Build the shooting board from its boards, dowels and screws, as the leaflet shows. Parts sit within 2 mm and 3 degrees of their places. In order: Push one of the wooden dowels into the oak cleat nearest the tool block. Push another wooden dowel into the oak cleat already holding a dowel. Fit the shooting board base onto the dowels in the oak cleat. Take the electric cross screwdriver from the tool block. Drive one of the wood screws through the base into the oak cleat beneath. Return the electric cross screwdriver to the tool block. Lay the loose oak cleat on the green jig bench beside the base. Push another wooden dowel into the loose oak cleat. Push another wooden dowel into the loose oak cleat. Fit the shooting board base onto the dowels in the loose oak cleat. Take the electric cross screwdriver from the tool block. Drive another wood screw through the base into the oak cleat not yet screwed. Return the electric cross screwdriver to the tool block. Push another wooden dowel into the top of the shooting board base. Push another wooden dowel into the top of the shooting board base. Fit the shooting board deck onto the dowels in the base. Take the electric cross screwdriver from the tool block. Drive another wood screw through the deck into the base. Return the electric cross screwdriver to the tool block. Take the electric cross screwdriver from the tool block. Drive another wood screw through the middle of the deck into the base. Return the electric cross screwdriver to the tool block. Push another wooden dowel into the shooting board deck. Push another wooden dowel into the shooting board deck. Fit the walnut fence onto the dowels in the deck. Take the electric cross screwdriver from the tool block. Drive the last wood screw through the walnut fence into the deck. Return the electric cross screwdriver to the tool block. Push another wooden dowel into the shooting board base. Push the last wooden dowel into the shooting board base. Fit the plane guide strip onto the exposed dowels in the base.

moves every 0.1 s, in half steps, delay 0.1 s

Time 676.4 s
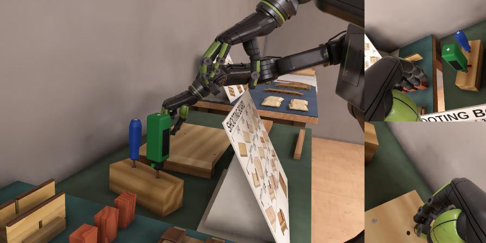C516 R496578497486599498403486482000t515537624i524550625m506552626r490540563l478539558e580531559 L525524411500600500600500502073t515497624i521409625m504409625r488409622l473411609e603500363

R507516505
R505518505504500497500
R503516506
R499506504
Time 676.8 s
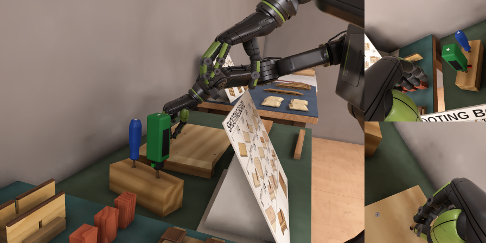C516 R497581498488599501402489481000t515537624i524550625m506552626r490540563l478539558e580532558 L525524411500600500600500502073t515497624i521409625m504409625r488409622l473411609e603500363

R499504504
R499502504
R500502502
R502500500
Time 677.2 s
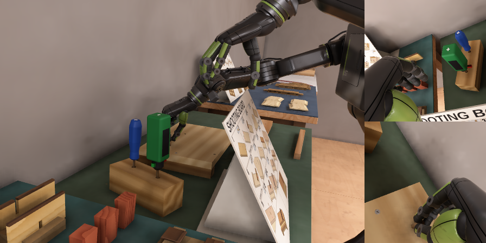C516 R496583498489599501402489482000t515537624i524550625m506552626r490540563l478539558e580533557 L525524411500600500600500502073t515497624i521409625m504409625r488409622l473411609e603500363

R504502499
R504502501
hold
R504500501
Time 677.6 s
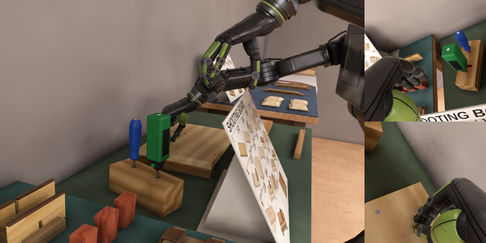C516 R496584498488599501402489482000t515537624i524550625m506552626r490540563l478539558e580533557 L525524411500600500600500502073t515497624i521409625m504409625r488409622l473411609e603500363

R504496501
R504492501
hold
hold
hold
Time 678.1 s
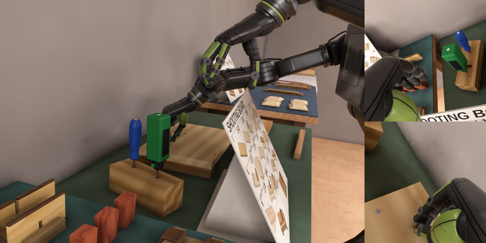C516 R496583498489599501402489482000t515538624i524550625m506552626r490540563l478539558e580533557 L525524411500600500600500502073t515497624i521409625m504409625r488409622l473411609e603500363

R502496502t500502500i500499500m500499499l501500499
R502498502t500499499i500504500m500503499r500500501l501500500
R502492502t500495500i500510500m500507499r500500502l500500502
R502484502t500494500i500512500m500508500l500500502
R498474502500500498500i500508500m500507500r500500502l500500502
R492472502499500494500t500498500m500503500
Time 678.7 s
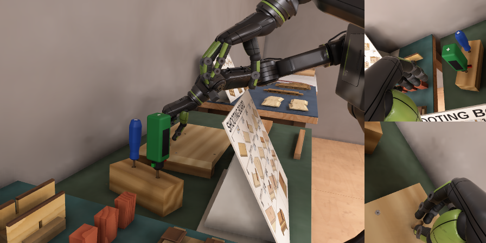C516 R496582498488599501402489481010t515534624i524559625m506559625r490540565l479539559e580533557 L525524411500600500600500502073t515497624i521409625m504409625r488409622l473411609e603500363

R482480502499502486500
R475492499498500482500e482462449
R482500500498500488500e484468460
R492506502e494484481
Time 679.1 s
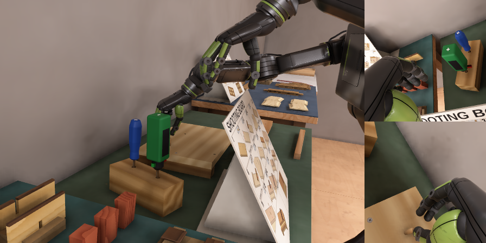C516 R492579498499600500402499482015t515532624i524562625m506562625r490540566l479539560e577525550 L525524411500600500600500502073t515497624i521409625m504409625r488409622l473411609e603500363

R501510504e498496492
R503508504500500500500e498496492
R505512505e496500493
R505518503e501502494
